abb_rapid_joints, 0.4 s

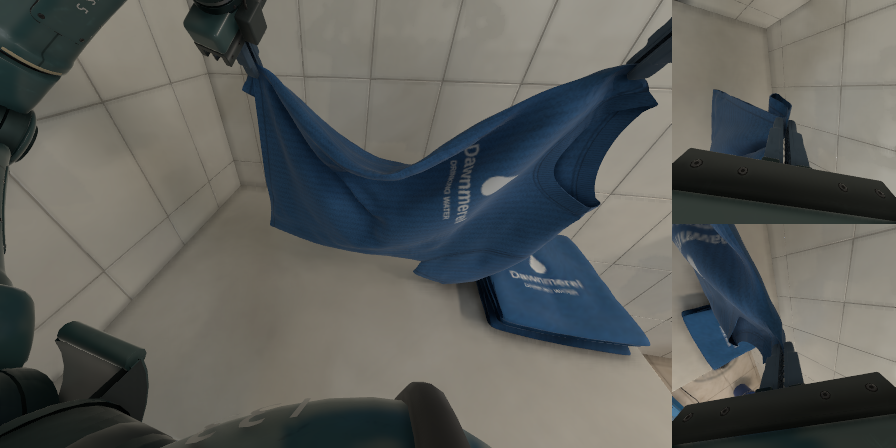R joints 127 43 -87 95 -97 91 -49, 539 -214 1304, 69 -6 -72, 72 19 67, 3. L joints 114 52 -73 100 -111 102 -57, 528 309 1283, 67 22 -70, 74 -20 65, 4. Torso joints 402. Base. Head 18 40. Camera 110 26 1340, 73 24 -64, 31 -95 0
T_ROB_R: MoveAbsJ [126.7,42.8,-87.3,94.6,-97.3,91.0,-49.4], vmax, fine, tool0;
T_ROB_R: g_MoveTo 3.4;
T_ROB_L: MoveAbsJ [114.1,52.5,-73.1,100.1,-110.5,102.0,-57.4], vmax, fine, tool0;
T_ROB_L: g_MoveTo 4.3;
Set_torso [402.5];
Set_base [0.0,0.0,0.0];
Set_head [17.9,40.0];

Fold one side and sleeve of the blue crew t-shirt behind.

T_ROB_R: MoveAbsJ [127.2,44.7,-86.6,94.0,-99.4,89.4,-47.2], vmax, fine, tool0;
T_ROB_R: g_MoveTo 1.6;
T_ROB_L: MoveAbsJ [116.7,53.6,-73.4,98.6,-111.1,101.0,-53.7], vmax, fine, tool0;
T_ROB_L: g_MoveTo 0.9;
Set_base [-0.1,-0.2,0.0];
Set_head [17.8,40.1];
